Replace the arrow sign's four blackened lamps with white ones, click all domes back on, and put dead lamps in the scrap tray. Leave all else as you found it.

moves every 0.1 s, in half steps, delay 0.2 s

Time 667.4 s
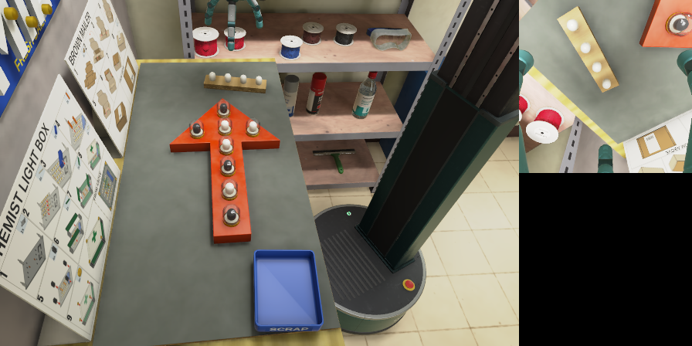C549 R490626497500600500412500452148t500416653i573542653m427542653e535562463

hold
R498502497500496500500t500506500i495497500m505497500
R496506493500488500500t500512500i490494500m510494500
R496510486500478500500t500511500i490494500m510494500
R494514478500470500500t500509500i491495500m509495500
R493516474499464498500t500506500i491495500m509495500
R497516472499464498500t500505500i491495500m509495500
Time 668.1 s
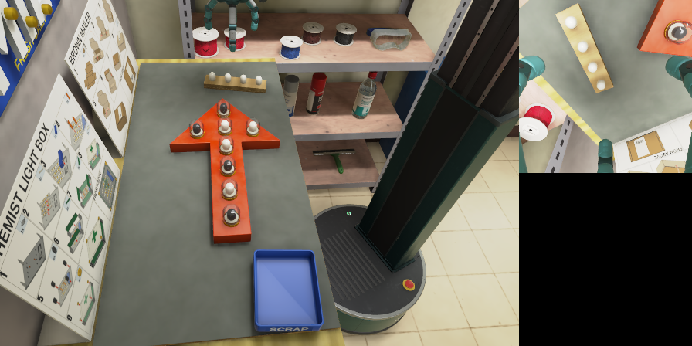C549 R490628495500600500418500442128t500428653i562536653m438536653e536567461

R500516469500464500500t500505500i491495500m509495500
R502514468500464500500t500507500i491495500m509495500
R503512467500464500500t500508500i491495500m509495500
R505512466500464500500t500508500i490494500m510494500
R507512465500464500500t500508500i490494500m510494500
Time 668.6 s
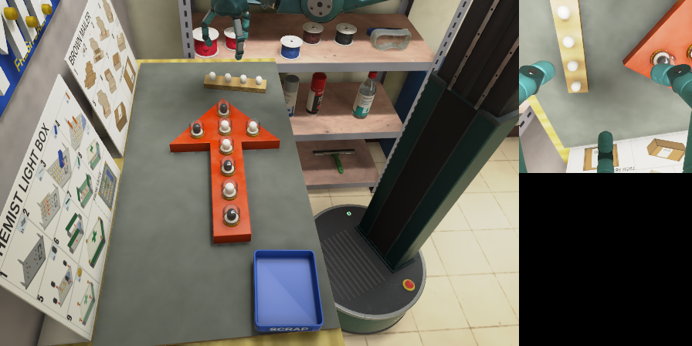C549 R489632486501600500446500416098t500439653i548528653m452528653e542584452

R506510464501464502500t500508500i490494500m510494500
R508510463501466502500t500508500i489494500m511494500
R509512464500466500500t500509500i489494500m511494500
R509512464500464500500t500512500i495497500m505497500
R508510463500464500500t500512500i495497500m505497500
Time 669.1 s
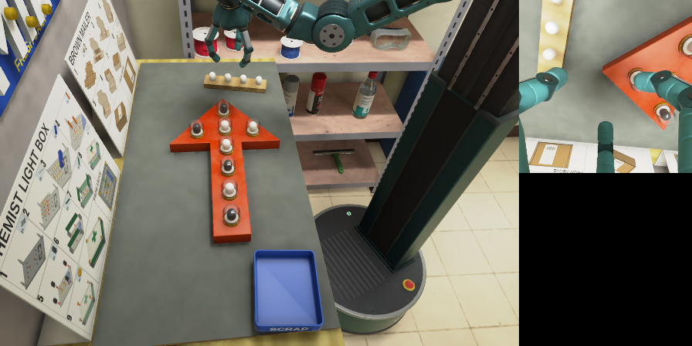C549 R491635477500600500474501403069t500450653i534520653m466520653e547594446

R508510463500464500500t500513500
R508512463498464501500t500506498i489494497m511494497
R508512463498464501500t500519492i474485487m526485487
R508510463500464500500t500506499i495497498m505497498
R506512464500464500500t500498502i509505503m491505503
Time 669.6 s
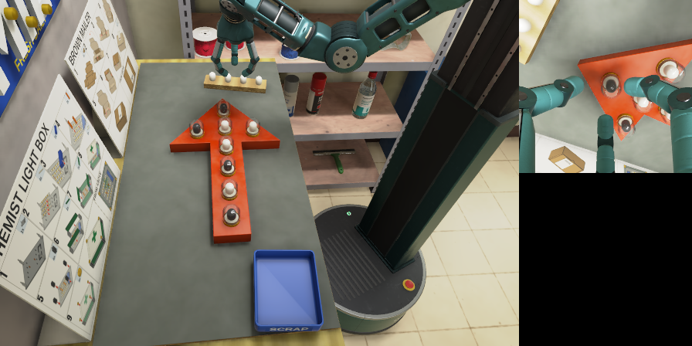C549 R493639465500600500512500401031t500470650i518511649m482511649e556605439

R506512464497464499500
R506512464497466499500
R506512464500464500500
R506514464500464500500
R506512464500464500500
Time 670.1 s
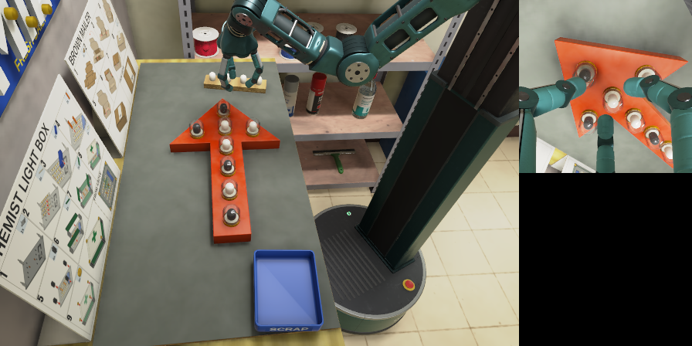C549 R495642455501600500545500411045t500469652i527515652m473515652e563610435

R506512464498464501500
R506514464498464501500
R505512469500470500500
R503510475500478500500
R502506485501486502500
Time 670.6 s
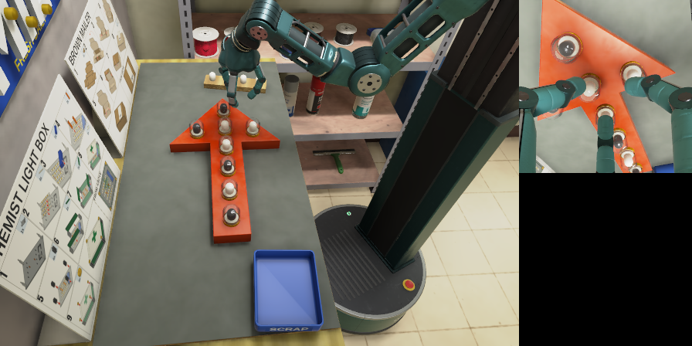C549 R496645446501600500570499429046t500468652i527515652m473516652e568614432

hold
hold
hold
B504500494
B513500479
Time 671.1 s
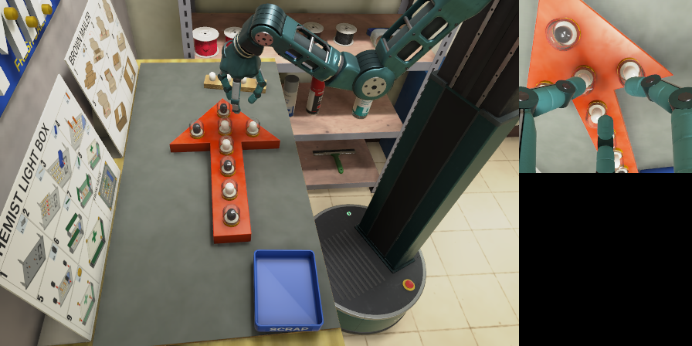C549 R497646444500600500576500435046t500468652i527515652m473516652e571615431

B523499461
B530499449
R491504501499500498500 B530499450
B523499462
B512500480
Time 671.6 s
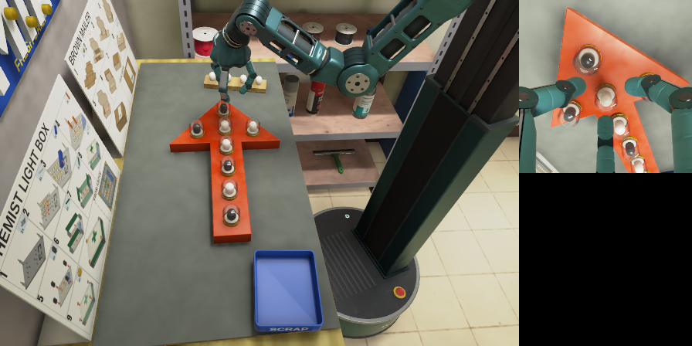C549 R489646455500600500568500426046t500468652i527516652m473516652e562615433

R512496500
hold
hold
hold
hold
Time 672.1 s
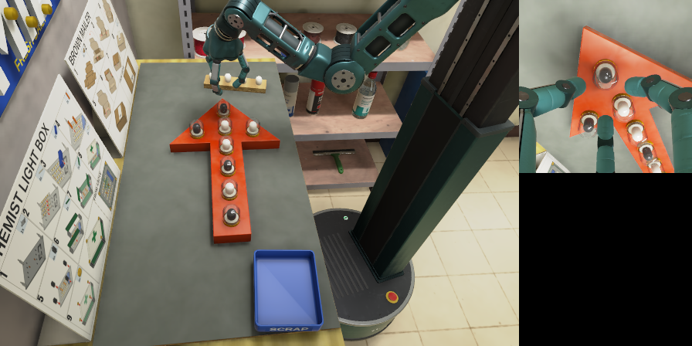C549 R486646461500600500564500423046t500468652i527516652m473516652e556615435

hold
hold
hold
hold
R501510497
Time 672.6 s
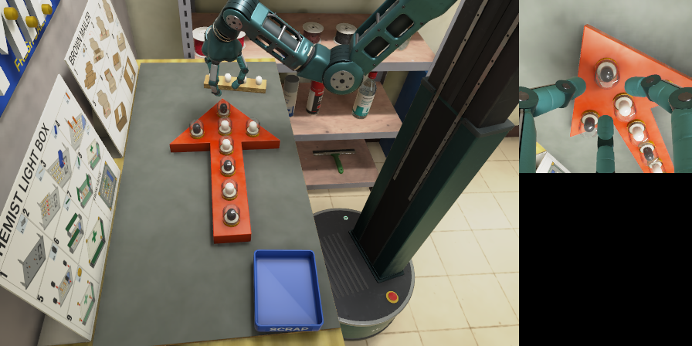C549 R485646460500600500564500423046t500468652i527516652m473516652e556615435

R497524495
R497540495
R500552496
R503560498
R502558499t500502500i498499500m502499500
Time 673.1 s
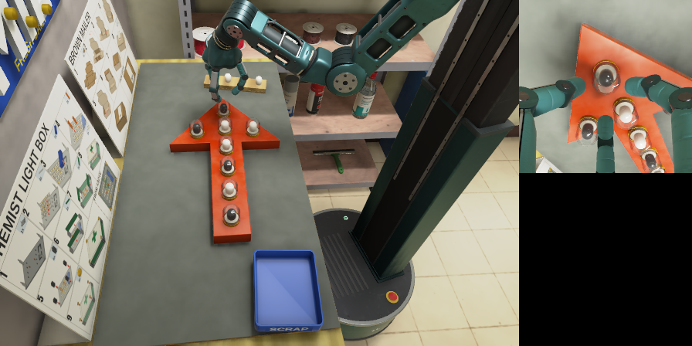C549 R485653460500600500564500423046t500468652i527516652m473516652e558616435

R500544500t500505500i496498500m504498500
R500528500
R500514500t500505500i496498500m504498500
Rt500505500i496498500m504498500
Rt500499500i496498500m500500501
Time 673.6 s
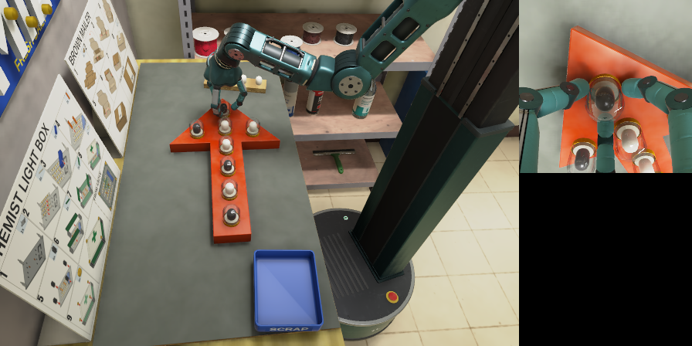C549 R485665459500600500564500423038t500473652i524514652m476514652e561617434

Rt500506498i493496497m507496497
Rt500513494i485492492m516491492
Ri486492493
Rt500513494i486492493m516491492
Rt500514494i484491492m517490491
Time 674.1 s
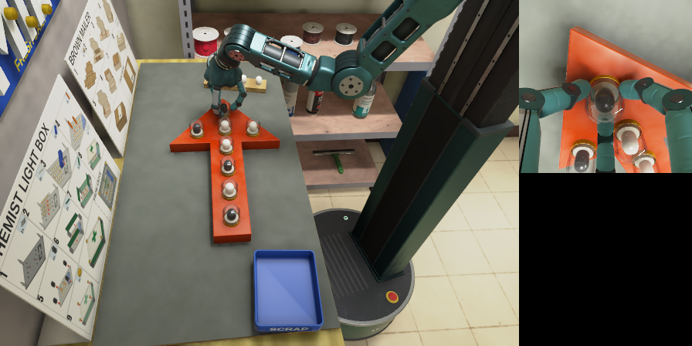C549 R485665459500600500564500423033t500475652i521512652m478513652e561617434

Rt500516493i482489490m519488490
Rt500517493i481489490m520488490
hold
R499498498
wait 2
R499494498
R499490498
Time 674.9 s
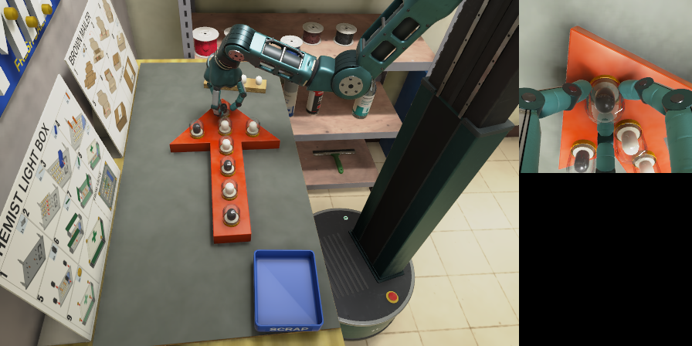C549 R485665459500600500564500423033t500475652i521512652m479512652e561617434

R500486500
R502486499
hold
hold
hold
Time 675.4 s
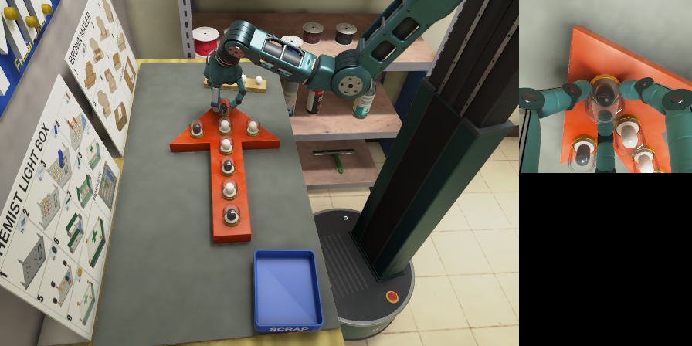C549 R485663459500600500564500423033t500475652i521512652m479512652e560617434

Rm520487489
Rm520487489
R500502500m519487489
Rm519487489
Rm519487489
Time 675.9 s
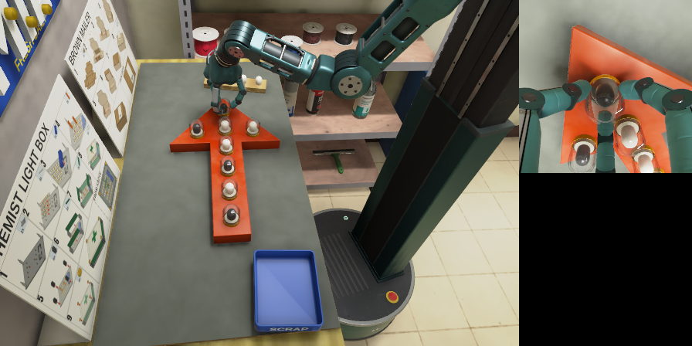C549 R485663459500600500564500423033t500475652i521512652m479512652e560617434

Rm519487489
Ri481488490m519487490
R502498499i481488490m519487490
R502488499i481488490m519487489
R502476499i481488490m519487489
R501462502i481488490m519487489
R505454504i481488490m519487490
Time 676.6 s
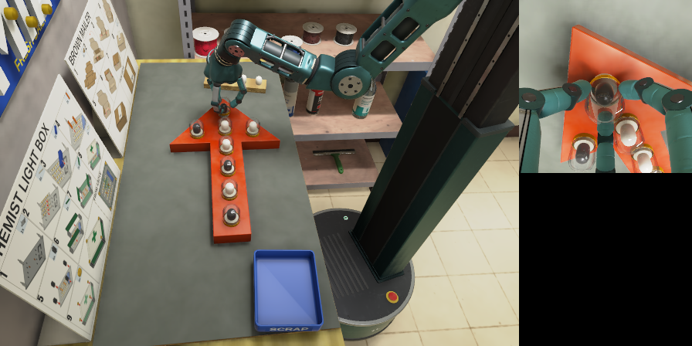C549 R485661459500600500564500423033t500475652i521512652m479512652e560617434

R519460516i481488490m519487490
R537472529i481488490m519487489
R556486545i481488490m519487489
R569496556i481488490m519487489
R568518554i481488490m519487489
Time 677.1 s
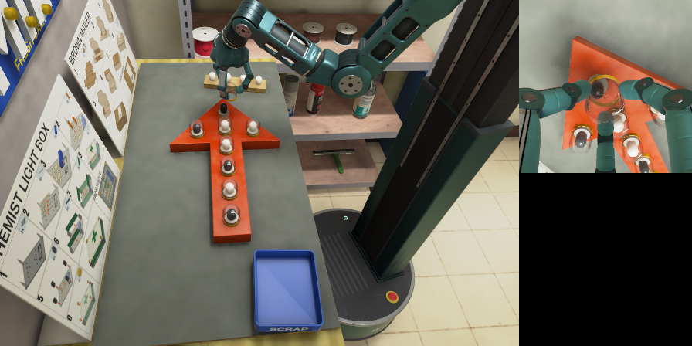C549 R491652464500600500564500423033t500475652i521512652m479512652e561618436

R559540546500502500500i481488490m519487489
R540562532i481488490m519487490
R525578518i481488490m519487490
R512574509i481488490m519486489
R505558504t500513495i486491493m515490493
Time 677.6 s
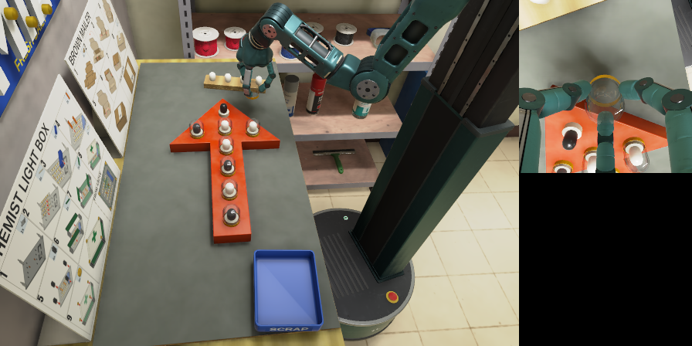C549 R507664476500600499563500422033t500475652i521512652m479512652e577623437

R501536502t500504498i495497498m505496498
R500520500t500499500i501500500m499500500
R500508500t500499500
Rt500499500i501501500m499501500
Rt500498500i502501500m498501500
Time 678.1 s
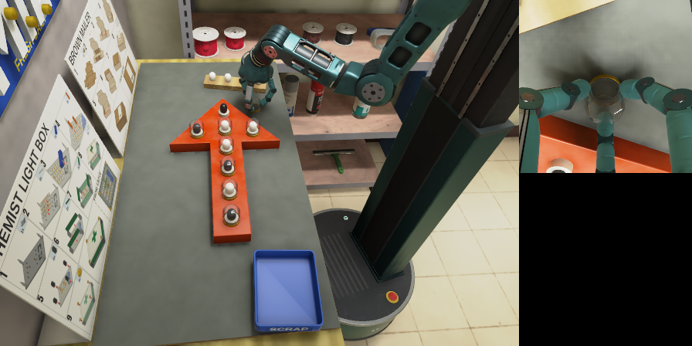C549 R507674477500600500563500422036t500473652i522513652m477513652e578623436

Rt500496500i503502500m497502500
hold
R500498500i503502500
R500488500m498501500
R499474498
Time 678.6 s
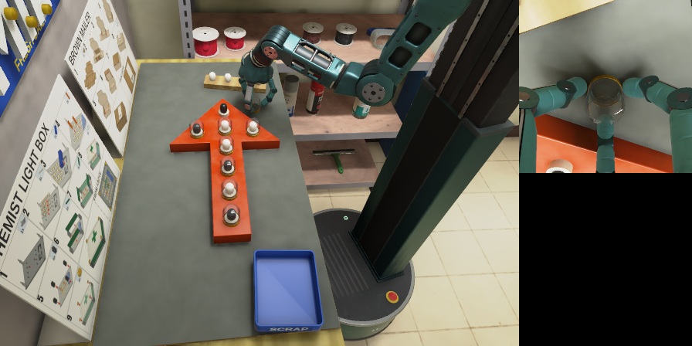C549 R507674477500600500563500422043t500469652i525515652m474515652e578623436

R496452498
R494434494t500502500i498499500m502499500
R482430485t500504500i497498500m504498500
R464438473t500504500
R443458457500498500500t500504500i497498500m504498500
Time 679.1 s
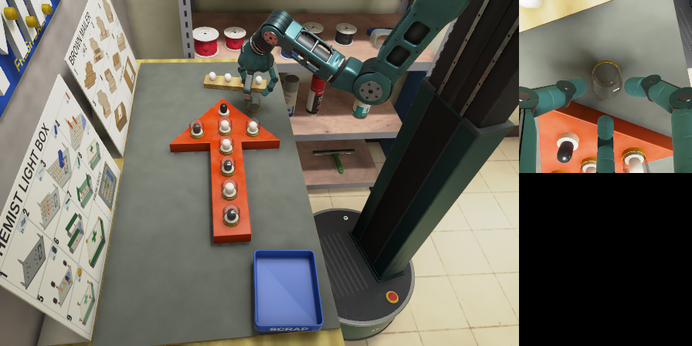C549 R506662476499600500563500422044t500470652i526515652m474515652e577623436

R429480445t500504500i497498500m504498500
R431494444499498498500i497498500
R440502452m503498499
R459506467t500507497i491495496m510494496
R476506480t500501500i499500500m501500500
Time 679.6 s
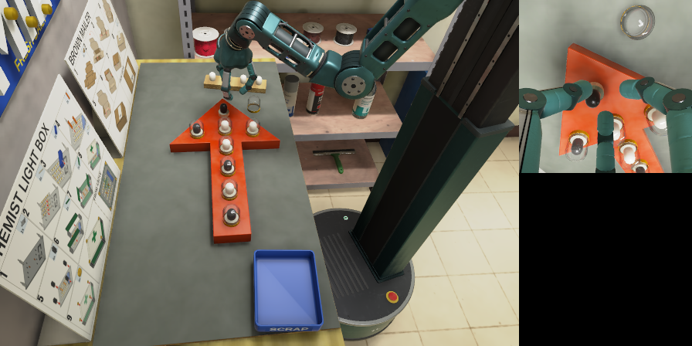C549 R490654463500600500564500423032t500476652i522512652m479512652e564619436

R490504492t500506498i493496497m507496497
Rt500497502i503502502m496503502
R500500500
hold
R500502500i502501501
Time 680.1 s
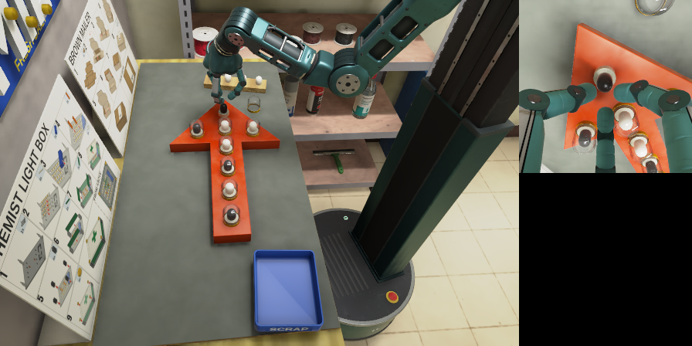C549 R485655459500600500564500423023t500479651i517510651m483510651e559617434

R500508500
R500518500
R500532500
R500540500t500503500i498499500m502499500
R500534500t500505500i496498500m504498500
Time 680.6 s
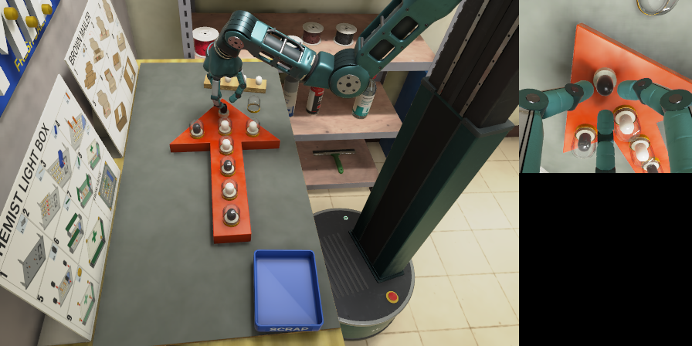C549 R485658459500600500564500423029t500477653i520512652m480511652e559617434

R500522500t500505500
R500512500t500505500i496498500m504498500
Rt500505500i496498500m504498500
Rt500500499i496498500m504498500
Rt500502499i499499500m501500500
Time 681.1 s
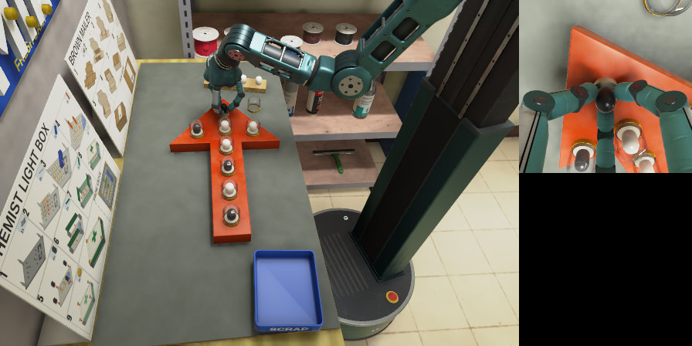C549 R485665459500600500564500423020t500483653i516509652m484509652e561617434

Rt500508496i492495495m508495495
R500500500t500515493i484491490m516491490
Rt500519490i479488486m520488486
Rt500518491i480488487m520488487
Rm519489488
hold
R500496500
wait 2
R502492499
R502488499
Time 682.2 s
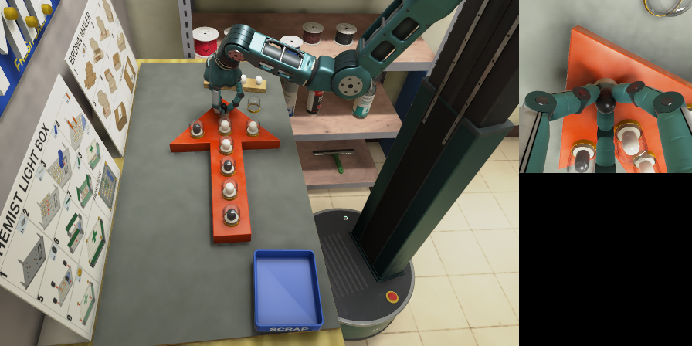C549 R485665459500600500564500423015t500484652i514508652m486508651e561617434

R500484500
R500482500
R503488498
hold
hold
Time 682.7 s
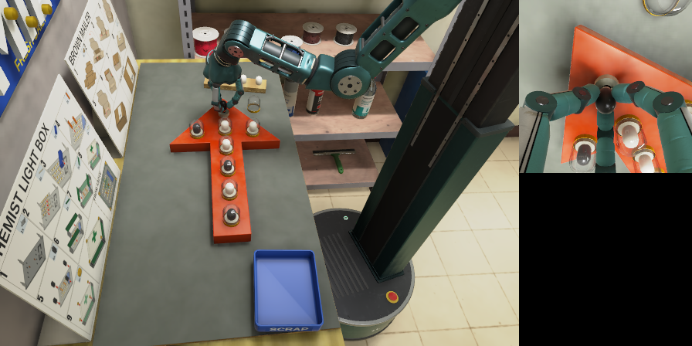C549 R485662459500600500564500423015t500485652i514508652m486508651e560617434

hold
hold
hold
R502500499
R502502499
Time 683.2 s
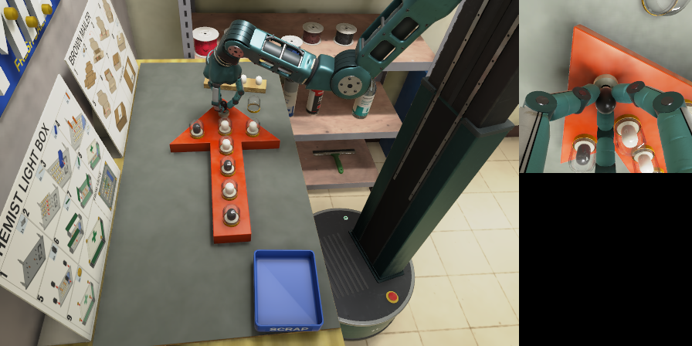C549 R485663459500600500564500423015t500485652i514508652m486508651e560617434

R500502500
hold
hold
hold
R500488500
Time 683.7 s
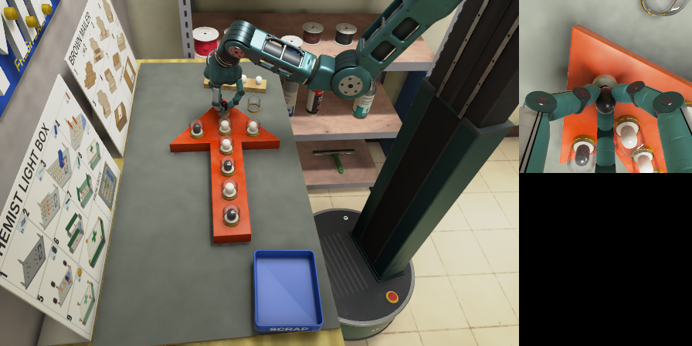C549 R485663459500600500564500423015t500485652i514508652m486508651e561617434

R502474499500498500500
R503458493
R504450483500496500500
R510458459500488500500i481488488m519488488
R517470431500480500500
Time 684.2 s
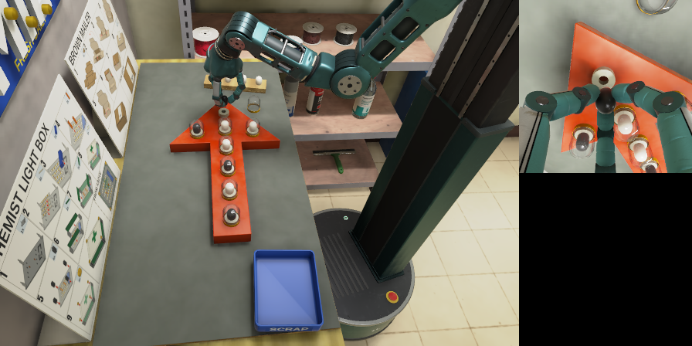C549 R486656458500600500565500424015t500485652i514508652m486508651e560617434

R525484410500474500500
R525494400500472500500
R527500399499470498500
R527500399499470498500
R526500397500470500500
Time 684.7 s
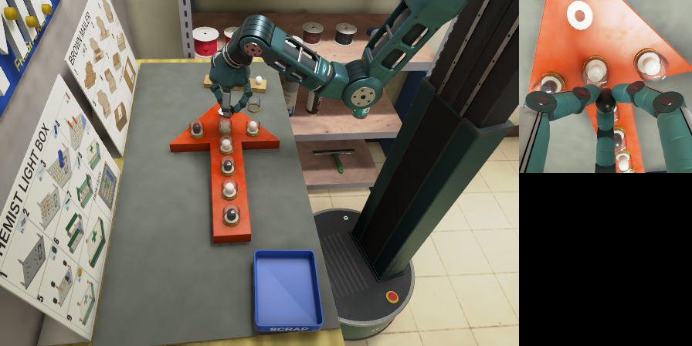C549 R491650437499600500580501440015t500485652i514508652m486508651e565620428

R526500397500470500500i481488488m519488488
R526500397499470498500i481488488m519488488
R527500399499470498500i481488488m519488488
R525500400497470499500i481488488m519488488
R524500398497472499500i481488488m519487488
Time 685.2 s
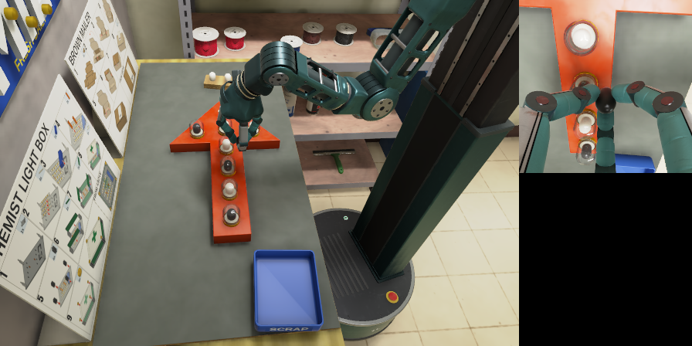C549 R498650408500600501594500465015t500485652i514508652m486508651e571621420

R524500398497472499500i481488488m519487488
R526500397500470500500i481488488m519487488
R527500399500470500500i481488488m519487488
R527500399497470499500i481488488m519487488
R524500398497470499500i481488488m519487488
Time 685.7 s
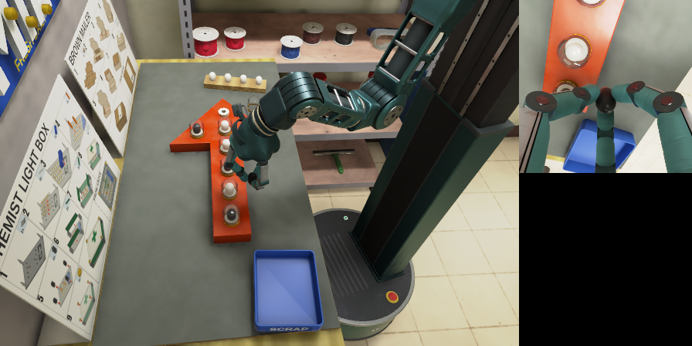C549 R506650380500600501600500493015t500485652i514508652m486508651e573621413

R524500398500470500500i481488488m519487488
R525498400500472500500i481488488m519487488
R527500399497472499500i481488488m519487488
R526502397497470499500i481488487m519487487
R525506400498470501500i481488487m519487487
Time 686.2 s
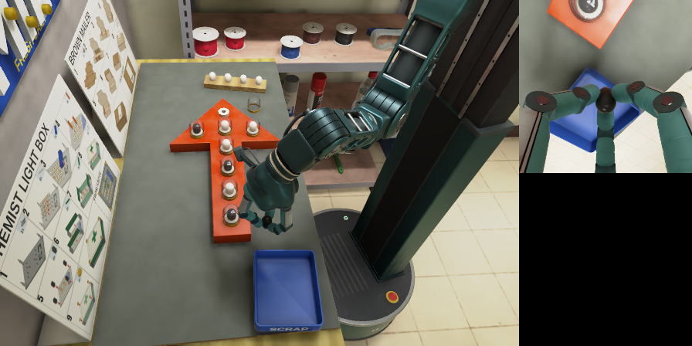C549 R513650352500600501598500521015t500485652i514508652m486508652e572618402

R524520408498474501500i481487488m519487488
R520538422499478498500i481488488m519487487
R514558447499484498500i481488488m519487487
R507572470498490501500i481488488m519487488
R503570489i481488488m519487488
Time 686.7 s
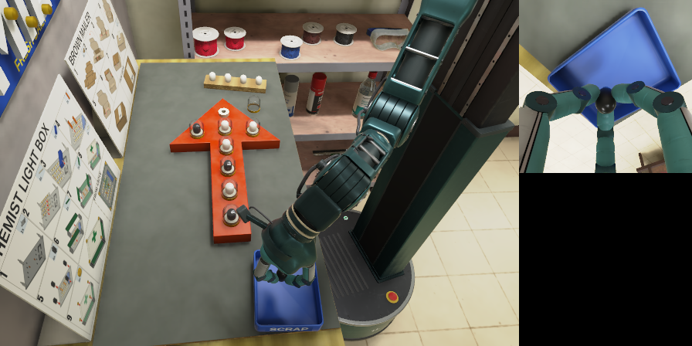C549 R520659326500600501589499546015t500485652i514508651m486508651e571611388

R502558499t500513494i486490491m514490491
R499540503t500504498i495497497m505496497
R499522503t500499500i501500500m499500500
R500508500t500499500
Rt500499500i501501500m499501500
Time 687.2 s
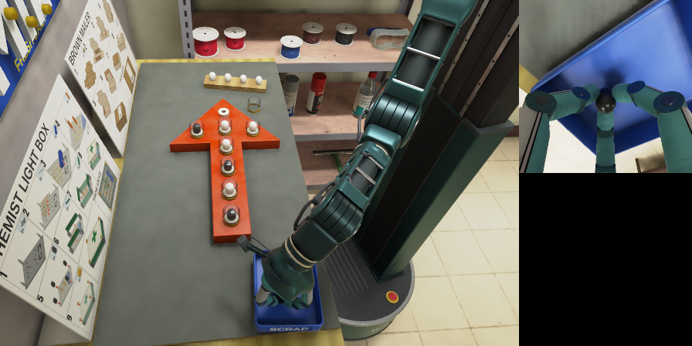C549 R520672324500600500588500547017t500484652i515508652m486508652e571612388

R500500500t500498500i502501500m498501500
Rt500495500i504502500m496502500
Ri504502500m496502500
hold
R500494500
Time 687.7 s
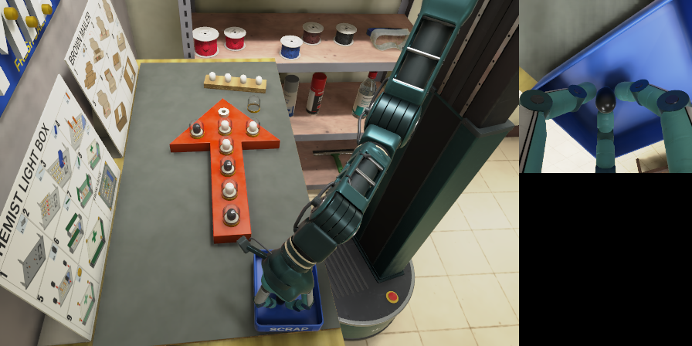C549 R520673324500600500588500547025t500479653i518510652m482510652e571612388

R500482500
R499462503
R499440503
R499432514500504500500
R498434532500510500500
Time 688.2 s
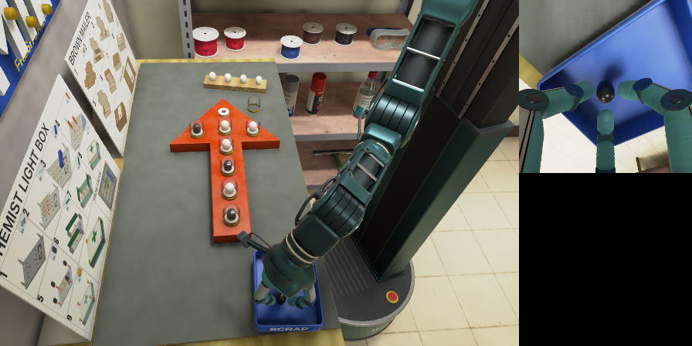C549 R520667324500600500588500547029t500477653i520512652m480511652e571612388

R496452559502518499500
R495470583502524499500
R496486601500528500500
R495494606500530500500
R495500606502532499500
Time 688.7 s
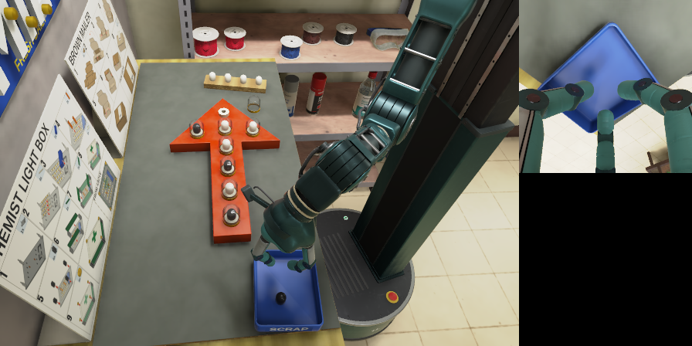C549 R519653339499600500594501533029t500477653i520512652m480511652e573615395

R495502606502532499500
R495502606502530499500
R493500607502530499500
R493500607502532499500
R495500606502532499500
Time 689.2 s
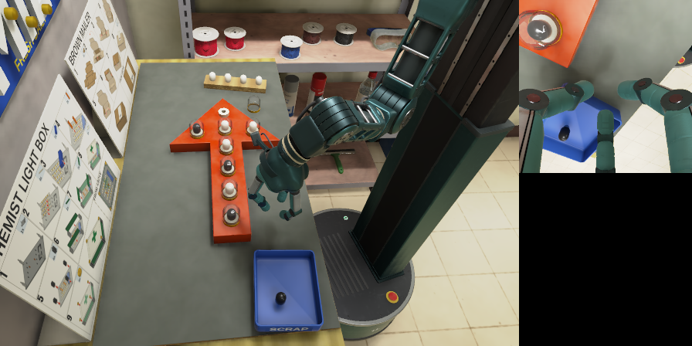C549 R518653369500600499600500504029t500477653i520512652m480511652e579622410

R495500606503530501500
R495500606501530502500
R494500605500530500500
R495500604502532499500
R495500606503532501500
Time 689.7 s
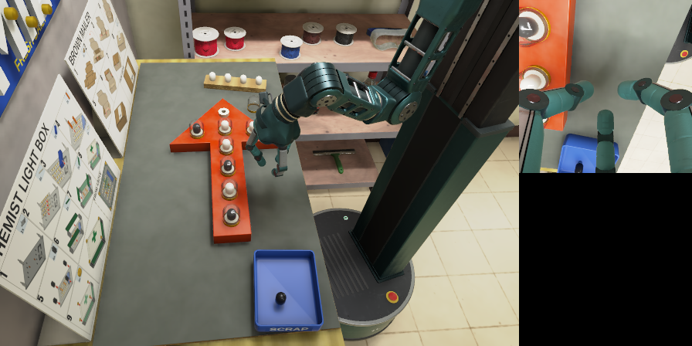C549 R516653399500600499597500474029t500477653i520512652m480511652e586625421

R495500606503530501500
R494500605502530499500
R494500605502530499500
R495500606503530501500
R495502606503532501500
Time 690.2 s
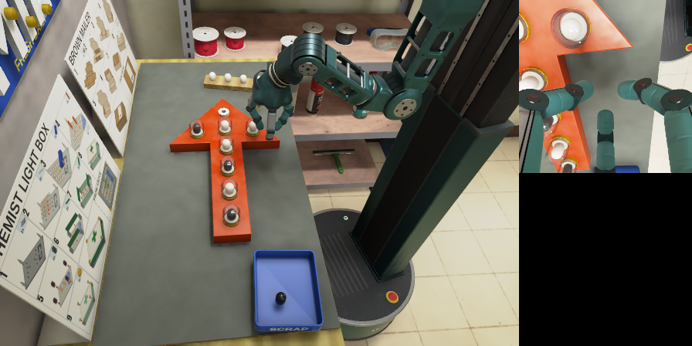C549 R515653428500600499585499447029t500477653i520512652m480511652e589625426

R494500605502532499500
R492500606500530500500
R493500607503530501500
R493500607503530501500
R494500605503530501500
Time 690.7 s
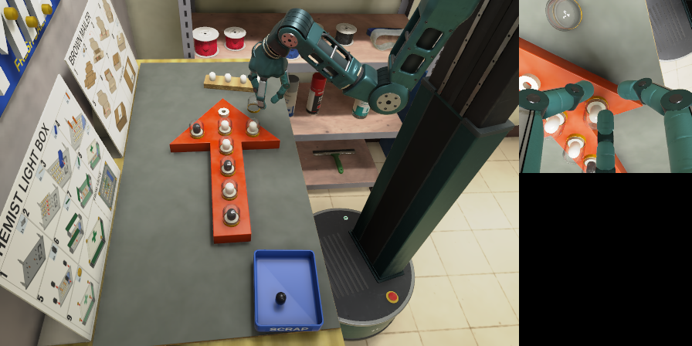C549 R514653458500600499566499424029t500477653i520512652m480511652e584625430

R495500606503532501500
R494500605502532499500
R494502605500530500500
R494510597503528501500
R496522582503524501500
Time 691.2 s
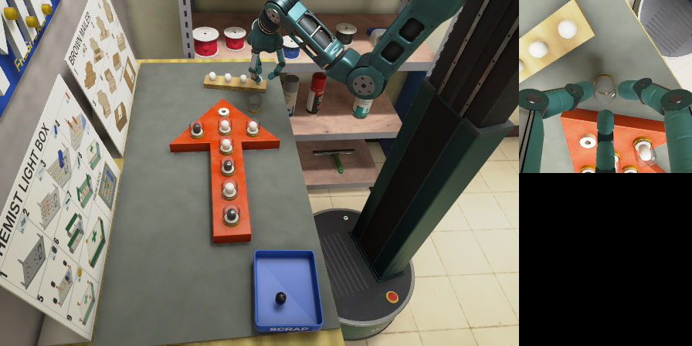C549 R512654490500600499538499407029t500477653i520512652m480511652e572620443

R497528556502516499500
R498528527502508499500
R500522507
R500510500501500502500
hold
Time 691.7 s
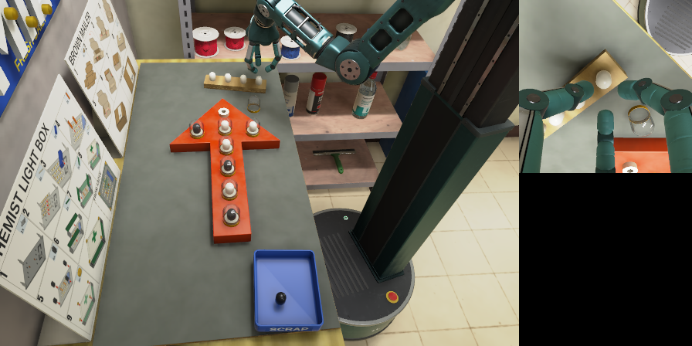C549 R512660503501600500525499403029t500477653i520512652m480511652e568618449

hold
hold
hold
hold
R499500498
R497500499
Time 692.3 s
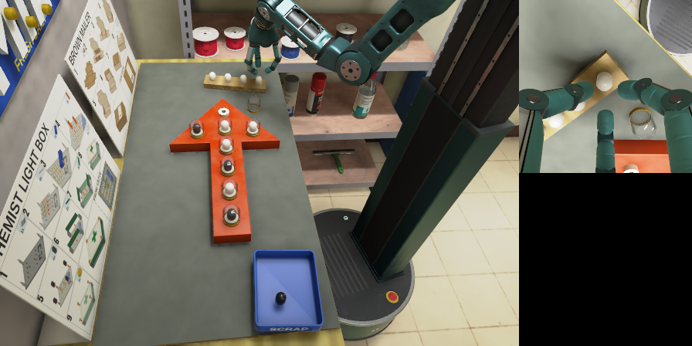C549 R512660503500600500525500403029t500477653i520512652m480511652e568618448

hold
hold
hold
R500508500
R500518500
R500532500
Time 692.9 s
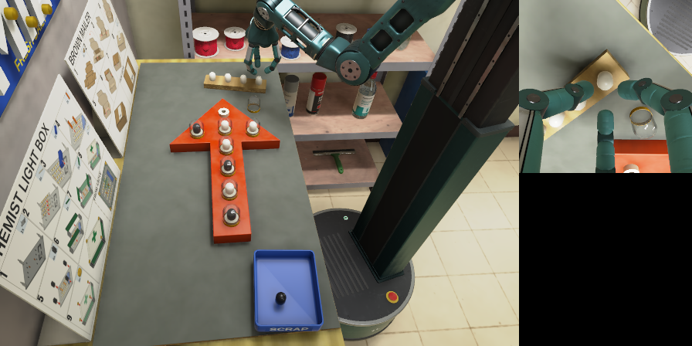C549 R511661503500600500525500403029t500477653i520512652m480511652e568618448

R498542501t500503500i499499501m502499501
R499536498t500505500i497498501m503498501
R499524498t500505500i496498500m504498500
R500512500t500505500i495497500m505497500
Rt500505500i495497500m505497500
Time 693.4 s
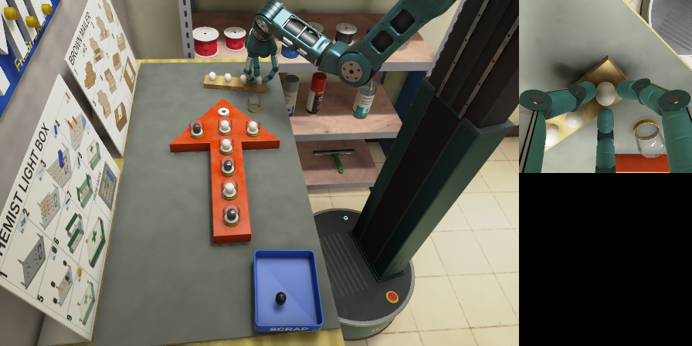C549 R511669503500600500525500403024t500481653i519511653m482510653e569618448

Rt500503500i498499500m505497500
Rt500505498i494496497m506497497
Rt500513493i483490490m517490490
Rt500518490i478487485m521488485
Rt500517491i478487486m520488486
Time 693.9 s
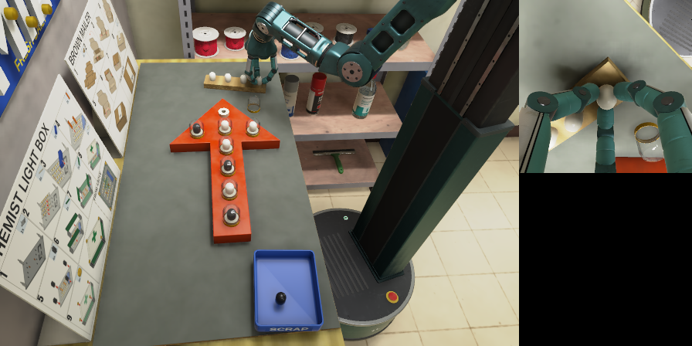C549 R511670503500600500525500403017t500484653i516509653m486508653e569618448

Rt500516491i479488487
Rm519489487
R500488500
R499470498
R498448497
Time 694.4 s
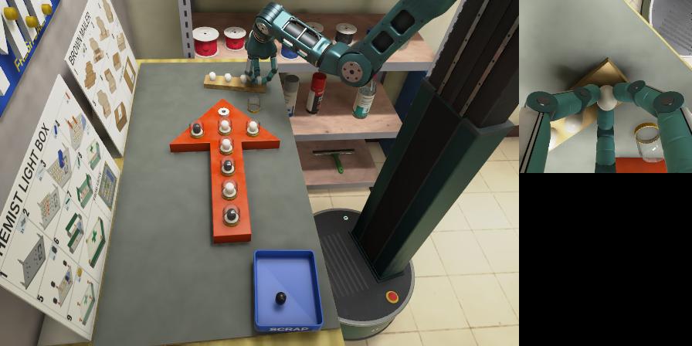C549 R511670503500600500525500403015t500485652i515509652m487508652e569618448

R495430491500498500500
R484428474500494500500
R475436455499488498500t500517491i478487486m521488487
R461458432499480498500t500519489i475485483m523487484
R449478416500474500500t500521488i473484481m526485482
